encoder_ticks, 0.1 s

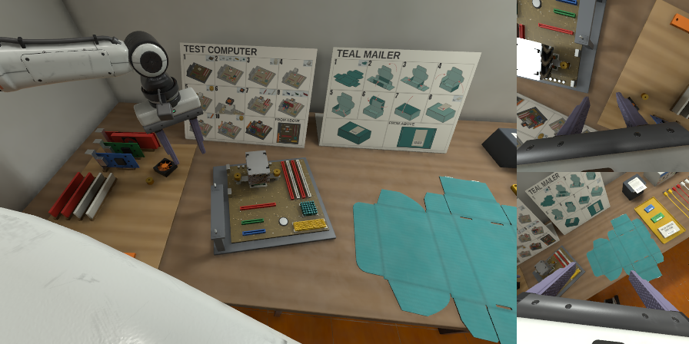R joints 120 56 -69 126 -72 107 -85, 369 -219 389, 42 3 -91, -34 -92 -19, 128. L joints 100 69 -107 103 91 -79 -93, 451 371 106, 6 -2 -100, -80 60 -5, 64. Torso joints 385. Base. Camera 141 31 530, 59 26 -77, 40 -92 0
3409,2691,1266,3477,1226,3267,1085,128,3185,2833,833,3224,3081,1153,987,64,385,0,0,2048

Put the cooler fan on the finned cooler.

3412,2688,1267,3472,1229,3270,1084,128,3194,2870,807,3181,3082,1151,1066,64,382,0,0,2048
